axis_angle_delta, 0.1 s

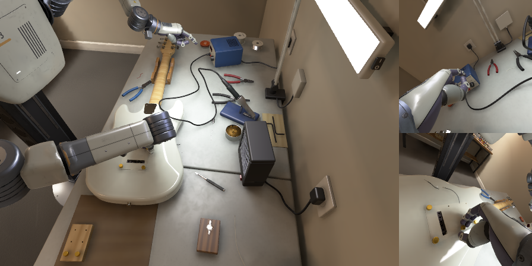R 493 -52 83, 1 1 -100, -84 55 0, 18, tips 15 30 124, 23 63 126, 6 63 126, -10 40 66, -21 39 59. L 430 465 138, 32 20 -93, -79 -48 -37, 0, tips 33 -78 94, 29 -110 121, 5 -40 64, -10 -37 59, -22 -37 54. Base. Camera 791 -405 716, -19 58 -79, 95 31 0

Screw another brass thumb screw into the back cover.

right position: 0.0 0.1 0.0; rotation: -0.02 -0.01 1.00 31.6; gripper: 1.8; thumb: 0.0 0.0 0.0; index: 0.0 -0.1 0.0; middle: 0.0 0.0 0.0; ring: 0.0 0.0 0.0; little: 0.0 0.0 0.0
left position: 0.0 0.0 0.0; rotation: -0.49 -0.64 -0.60 0.1; thumb: 0.0 0.0 0.0; index: 0.0 0.0 0.0; middle: 0.0 0.0 0.0; ring: 0.0 0.0 0.0; little: 0.0 0.0 0.0
base: 0.0 0.0 0.0
